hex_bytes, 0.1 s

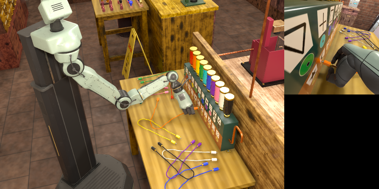R 240 1304 1497, 37 91 18, 16 12 -98, 7, tips 22 37 129, 24 75 131, 8 52 89, -13 48 80. Base. Camera 1331, -4 61 79, 100 6 0

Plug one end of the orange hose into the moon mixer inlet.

7FD8047FF800800800FE5800800800800800800800800800800800800800800800
